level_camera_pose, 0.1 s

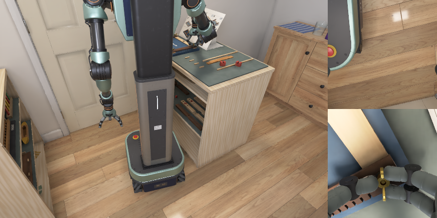R 250 636 1645, 0 100 0, 100 0 4, 5, tips 0 -13 130, 12 9 130, -12 9 130. L -374 991 1055, -6 100 -2, -97 -6 -23, 126, tips 0 75 145, 12 -74 147, -12 -74 147. Base. Camera 1480, 0 62 78, 100 0 0
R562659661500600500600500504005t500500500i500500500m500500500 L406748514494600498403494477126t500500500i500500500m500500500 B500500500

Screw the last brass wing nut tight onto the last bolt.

R562659661500600500590500457000t500504498i500497498m500496498 L407748514
